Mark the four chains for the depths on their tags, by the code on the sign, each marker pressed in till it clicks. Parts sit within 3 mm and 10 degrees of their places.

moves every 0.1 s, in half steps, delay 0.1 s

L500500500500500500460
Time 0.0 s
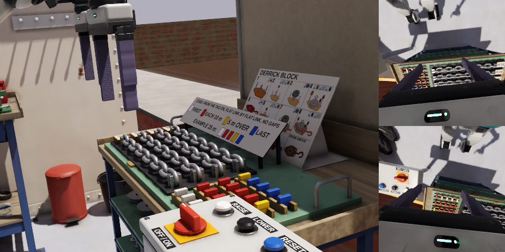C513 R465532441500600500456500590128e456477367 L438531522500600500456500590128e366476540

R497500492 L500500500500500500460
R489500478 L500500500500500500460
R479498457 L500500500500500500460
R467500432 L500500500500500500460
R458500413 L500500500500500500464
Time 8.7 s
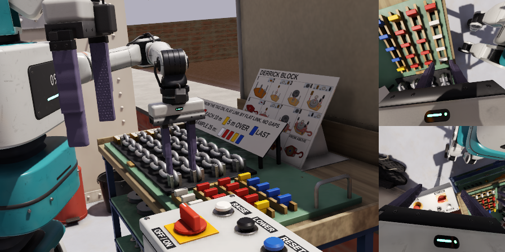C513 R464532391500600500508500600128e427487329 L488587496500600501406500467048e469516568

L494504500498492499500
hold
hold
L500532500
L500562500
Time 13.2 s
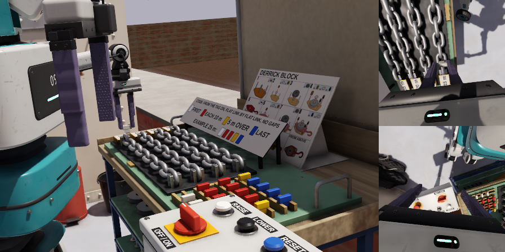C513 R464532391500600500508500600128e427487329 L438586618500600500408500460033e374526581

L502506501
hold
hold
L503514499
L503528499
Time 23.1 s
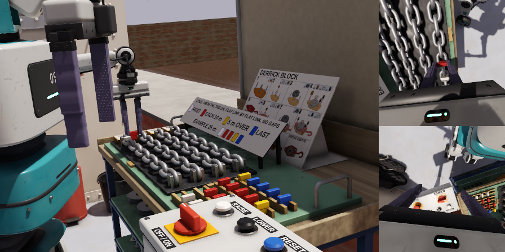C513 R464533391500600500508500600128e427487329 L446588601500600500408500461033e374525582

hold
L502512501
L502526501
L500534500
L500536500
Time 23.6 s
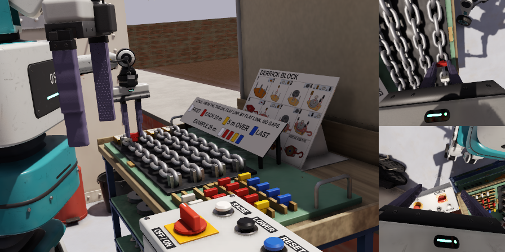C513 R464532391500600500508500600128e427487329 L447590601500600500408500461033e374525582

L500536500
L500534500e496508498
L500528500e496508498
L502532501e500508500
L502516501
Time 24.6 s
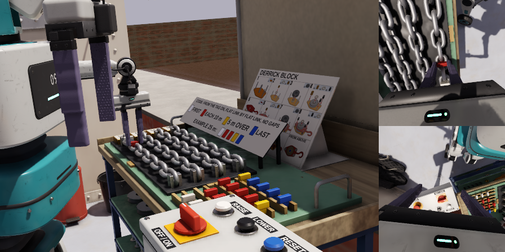C513 R464532391500600500508500600128e427487329 L446596601500600500408500461033e374526581

L500500500
hold
hold
hold
L500500500500500500515
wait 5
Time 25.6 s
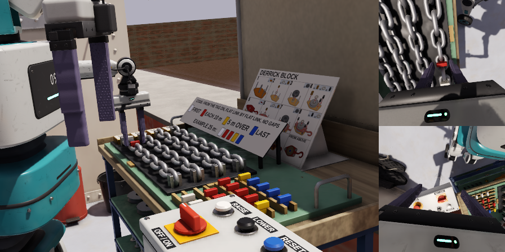C513 R464532391500600500508500600128e427487329 L446596601500600500408500461048e374526581

hold
L501486498
L505468498
L524460479
L545458454e535500519
L562470435e550504525
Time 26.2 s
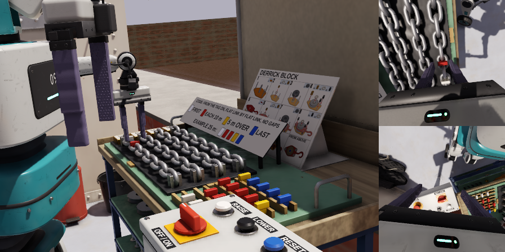C513 R464532391500600500508500600128e427487329 L449591599500600500408500461048e375525582

L573486428
L577498424
L576500421
L576500421
L578500422
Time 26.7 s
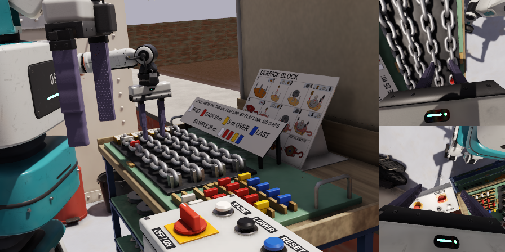C513 R464532391500600500508500600128e427487329 L468587579499600501408500461048e394524590

L578500422
L578500422
L576500421
L576500421
L577500424
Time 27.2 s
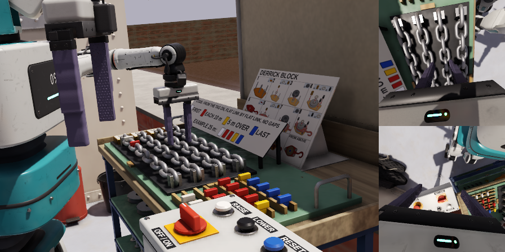C513 R464532391500600500508500600128e427487329 L489587557499600500408499461048e423522591

L577500424
Re500502500 L578500422e598492463
L578500422
L577500424
L575504423
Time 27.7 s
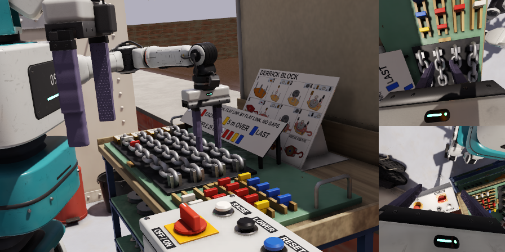C513 R464532391500600500508500600128e427487329 L511587535499600500408500460048e452521581

L572512426
L564520434
L548526453
L528526475
L511522489
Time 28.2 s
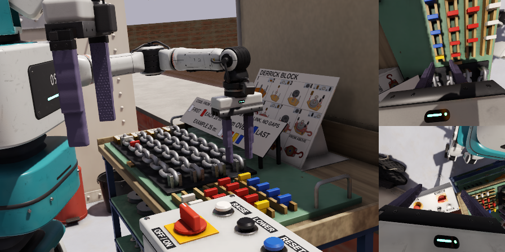C513 R464532391500600500508500600128e427487329 L528591516499600500408499461048e472523565

L503516497
hold
L500502500
L500500500
hold
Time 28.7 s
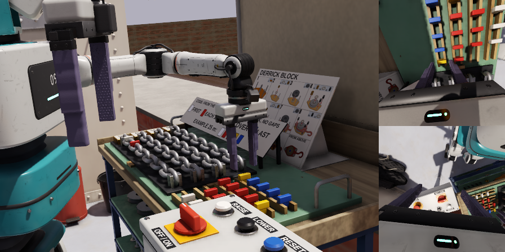C513 R464532391500600500508500600128e427487329 L530594515500600500408500461048e473524564

L500502500
L500516500
L500532500
L502534501
L502528501
L500518500
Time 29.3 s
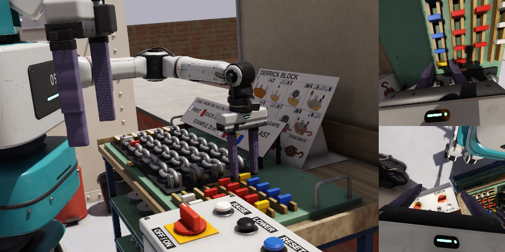C513 R464532391500600500508500600128e427487329 L530600515500600500408500460048e473526563

hold
L500500500
L500500500500500500460
L500500500500500500460
L500500500500500500460
hold
L500500500500500500490
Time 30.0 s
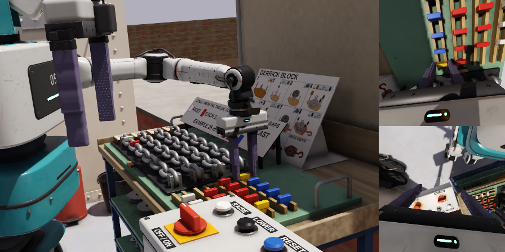C513 R464532391500600500508500600128e427487329 L530602515500600500408500461033e473527563

L500500500500500500490
L500498500500500500490
L500488500
L500474500
L497450503
Re502500501 L493428506e492466510
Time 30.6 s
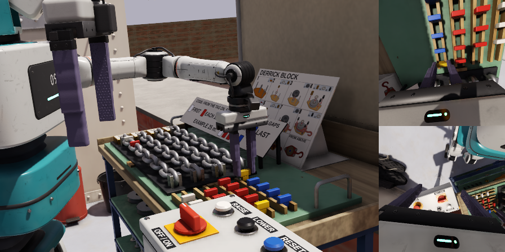C513 R464532391500600500508500600128e427487329 L530598515500600500408500461033e473526564

L473428523
L449442544
L434464559
L428484565
L425494566
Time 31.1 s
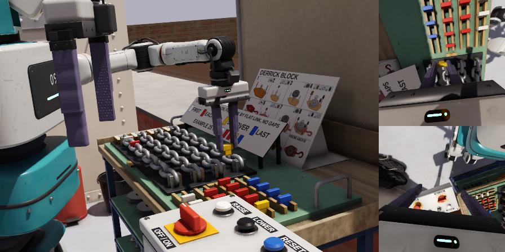C513 R464532391500600500508500600128e427487329 L518583526501600500408501461033e464520573

L422498567
L422502569
L422502567
L424500568
L424500568
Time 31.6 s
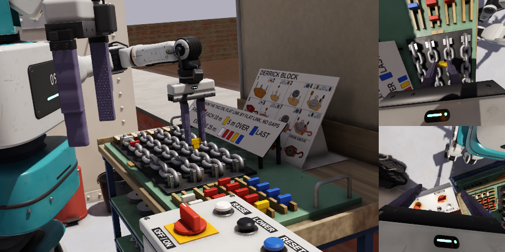C513 R464532391500600500508500600128e427487329 L497582544501600500408501461033e439522588

L424500568
L424500568
L422500567e395510502
Re500504500 L422500567e396514494
L424502568e400516485
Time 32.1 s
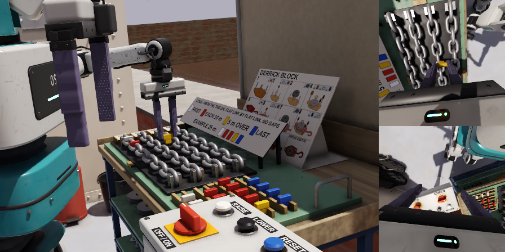C513 R464532391500600500508500600128e427487329 L476582564501600500408500461033e409523592

L425504566
L431508562
L438512555
L455514540
L472516525
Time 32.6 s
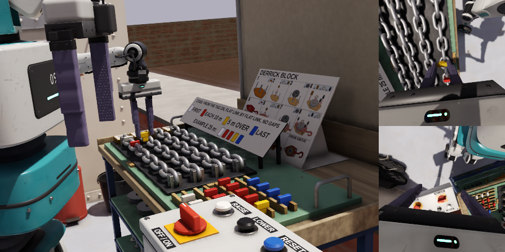C513 R464532391500600500508500600128e427487329 L457584580500600500408500461033e384526586

L486514514
L495510507
L499506502
hold
hold
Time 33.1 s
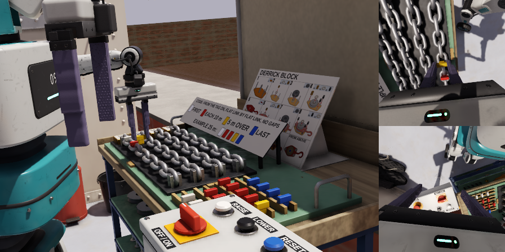C513 R464532391500600500508500600128e427487329 L454587583500600500408500461033e380526584

L501514498
L501528498e498506499
L500534500e496508498
L500534500
L500534500
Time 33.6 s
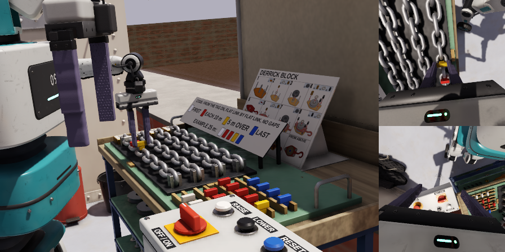C513 R464532391500600500508500600128e427487329 L454593583500600500408500461033e379527584

L500534500
L500528500
L500530500
L500516500
L500500500e494510498
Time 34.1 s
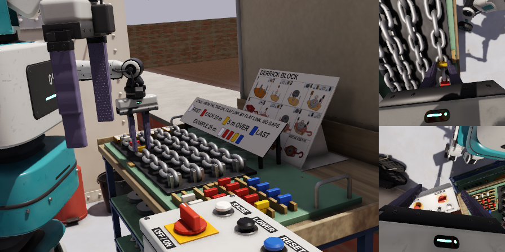C513 R463533390500600500508500600128e427487329 L454597583500600500408500461033e380526584

L500496500e496506498
hold
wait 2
L500500500
hold
hold
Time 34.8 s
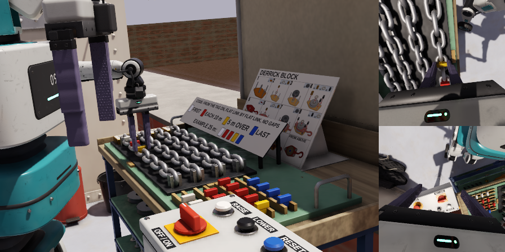C513 R464532391500600500508500600128e427487329 L454597583500600500408500461033e379527584

hold
L500500500500500500515
hold
hold
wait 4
L500486500
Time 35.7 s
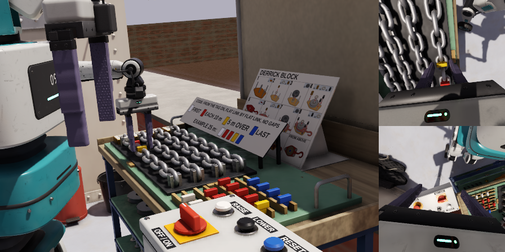C513 R464532391500600500508500600128e427487329 L454597583500600500408500461048e379527584

L503470497
L521462481
L540460460
L558470444e571498527
L571484434e590502529
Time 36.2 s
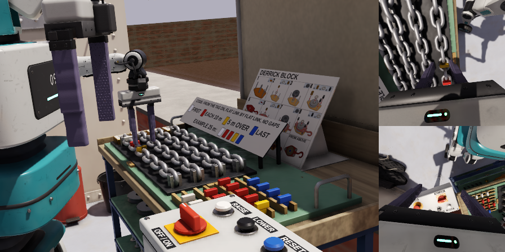C513 R464532391500600500508500600128e427487329 L459589578500600500408500461048e384526586

L575494429
L576500427
L574502427
L576500427
L575500429
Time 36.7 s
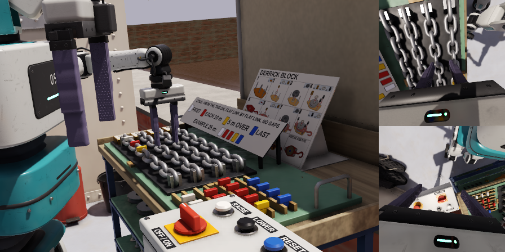C513 R464532391500600500508500600128e427487329 L479587559499600501408500460048e412524592

L575500429
L576500427
L576500427
L575500429
L575500429
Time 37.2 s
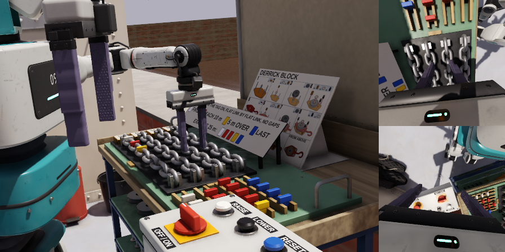C513 R464532391500600500508500600128e427487329 L500587539499600500408499460048e442522586

L576500427e586492449
L574500427e583488441
L575500429
L575504429
L568512435
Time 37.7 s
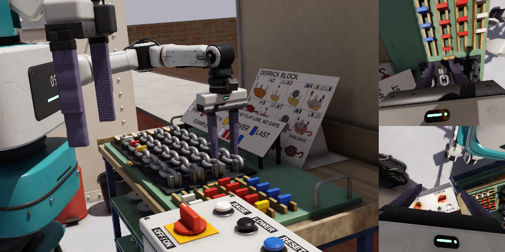C513 R464532391500600500508500600128e427488329 L520587518499600500408499460048e467520570

L561520443
L542526461
L524526479
L510520491
L503514497
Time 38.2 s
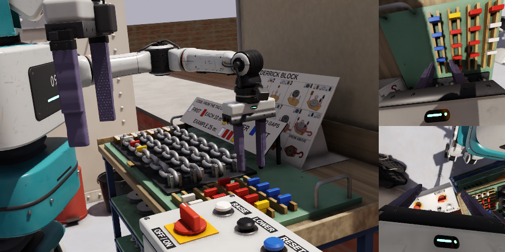C513 R464532391500600500508500600128e427487329 L534592505499600500408499461048e479522556

hold
hold
hold
L502518501
L502536501
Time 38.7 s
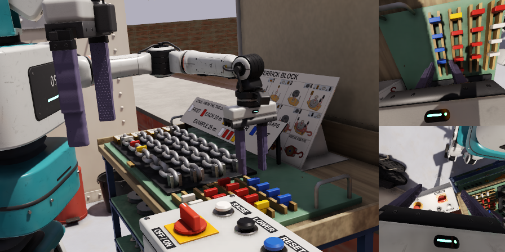C513 R464532391500600500508500600128e427488329 L534594505500600500408500461048e479523555

L500538500
L500526500
L500514500
hold
hold
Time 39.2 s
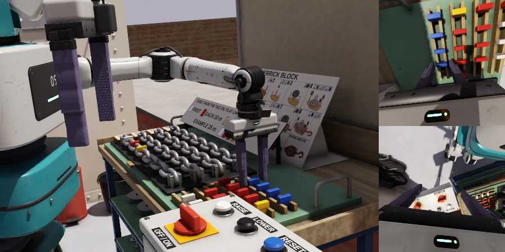C513 R464532391500600500508500600128e427488329 L534602505500600500408500461048e479526555

L500500500500500500460
L500500500500500500460
L500500500500500500460
hold
L500500500500500500467
hold
L500496500
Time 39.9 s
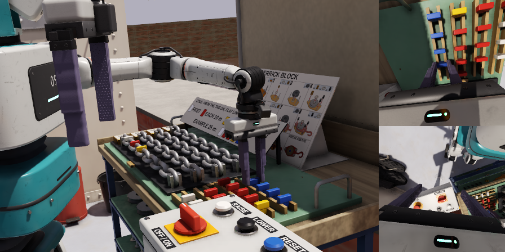C513 R464532391500600500508500600128e427488329 L534602505500600500408500461033e479526555

L500484500
L500468500
L497444503
L487426510
L464430529
